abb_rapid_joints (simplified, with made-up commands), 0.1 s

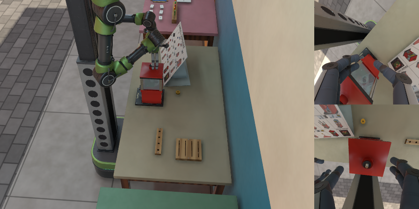R joints -37 -17 133 39 -94 127, 259 10 336, -4 5 -100, 19 -98 -6, 109, tips 0 -64 146, 12 62 147, -12 62 147. L joints -11 -40 137 -13 -85 -131, 197 181 268, -29 -25 -92, 72 58 -39, 32, tips 0 25 145, 12 -24 146, -12 -24 147. Torso joints 827. Base. Camera 405 -1455 1538, -6 67 -74, 100 9 0
T_ROB_R: MoveAbsJ [-36.8,-17.0,132.9,38.8,-93.9,127.0], v10, fine, tool0;
T_ROB_R: g_MoveTo 108.7;
T_ROB_R: Set_thumb [0.0,-63.5,145.9];
T_ROB_R: Set_index [11.5,62.2,147.1];
T_ROB_R: Set_middle [-11.5,62.3,147.0];
T_ROB_L: MoveAbsJ [-10.6,-39.7,136.9,-12.7,-85.4,-130.6], v10, fine, tool0;
T_ROB_L: g_MoveTo 31.8;
T_ROB_L: Set_thumb [0.0,24.8,145.4];
T_ROB_L: Set_index [11.5,-24.1,146.4];
T_ROB_L: Set_middle [-11.5,-24.1,146.7];
Set_torso [826.7];
Set_base [0.0,0.0,0.0];

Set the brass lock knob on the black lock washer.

T_ROB_R: MoveAbsJ [-32.6,-10.4,125.6,39.9,-95.9,123.6], v300, fine, tool0;
T_ROB_R: g_MoveTo 89.6;
T_ROB_R: Set_thumb [0.0,-52.9,145.4];
T_ROB_R: Set_index [11.5,51.0,146.5];
T_ROB_R: Set_middle [-11.5,51.6,146.5];
T_ROB_L: MoveAbsJ [-10.5,-39.6,136.9,-12.7,-85.4,-130.6], v10, fine, tool0;
T_ROB_L: g_MoveTo 31.6;
T_ROB_L: Set_thumb [0.0,24.5,144.9];
T_ROB_L: Set_index [11.5,-23.8,147.1];
T_ROB_L: Set_middle [-11.5,-24.2,146.6];
Set_base [-0.2,0.2,0.0];
